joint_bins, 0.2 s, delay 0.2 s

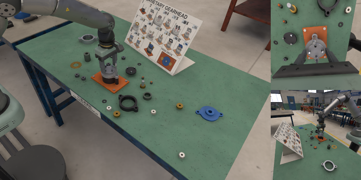R joints 56 37 42 98 -29 56 -93, 518 -230 909, 0 0 -100, -100 0 0, 66. Torso joints 469. Base. Camera 13 -798 1509, 55 44 -71, 64 -77 3

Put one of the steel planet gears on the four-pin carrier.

132 112 135 135 139 135 127 153 128 128 128 128
